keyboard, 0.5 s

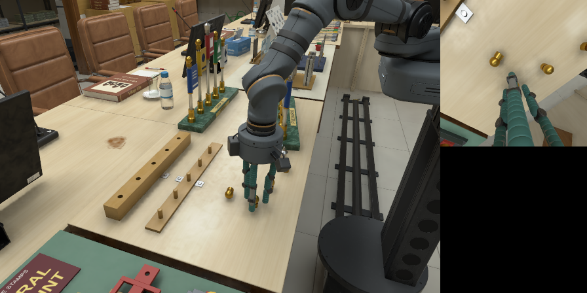R 90 511 593, 0 100 0, 35 0 94, 40. Base. Camera 535, 0 52 86, 100 0 0

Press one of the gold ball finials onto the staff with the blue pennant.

> f1 x30
